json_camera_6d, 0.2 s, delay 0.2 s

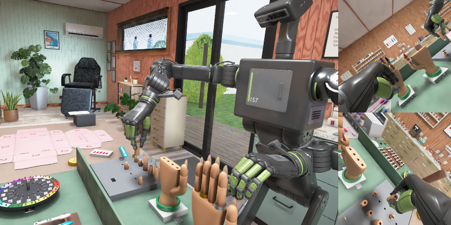R -102 105 720, -6 98 19, -61 12 -79, 4, tips 15 32 124, 16 57 125, 7 44 65, -9 40 58, -21 40 53. L 156 183 516, -67 74 -5, 67 64 38, 8, tips 15 -36 124, 21 -58 125, 4 -58 125, -12 -58 122, -28 -60 109. Camera 1218, 6 -98 -21
{"right": {"position": [-0.102, 0.105, 0.720], "rotation": [0.791, 0.169, -0.588, -0.608, 0.117, -0.785], "gripper": 0.004, "thumb": [0.015, 0.032, 0.124], "index": [0.016, 0.057, 0.125], "middle": [0.007, 0.044, 0.065], "ring": [-0.009, 0.040, 0.058], "little": [-0.021, 0.040, 0.053]}, "left": {"position": [0.156, 0.183, 0.516], "rotation": [-0.312, -0.221, 0.924, 0.672, 0.636, 0.379], "gripper": 0.008, "thumb": [0.015, -0.036, 0.124], "index": [0.021, -0.058, 0.125], "middle": [0.004, -0.058, 0.125], "ring": [-0.012, -0.058, 0.122], "little": [-0.028, -0.060, 0.109]}}

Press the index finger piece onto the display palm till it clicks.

{"right": {"position": [-0.044, 0.080, 0.643], "rotation": [0.792, 0.168, -0.587, -0.608, 0.119, -0.785], "gripper": 0.000, "thumb": [0.016, 0.042, 0.121], "index": [0.018, 0.048, 0.122], "middle": [0.007, 0.045, 0.062], "ring": [-0.010, 0.041, 0.056], "little": [-0.021, 0.040, 0.052]}, "left": {"position": [0.156, 0.183, 0.516], "rotation": [-0.312, -0.221, 0.924, 0.672, 0.636, 0.379], "gripper": 0.008, "thumb": [0.015, -0.035, 0.124], "index": [0.021, -0.059, 0.125], "middle": [0.004, -0.058, 0.126], "ring": [-0.012, -0.058, 0.122], "little": [-0.028, -0.060, 0.109]}}
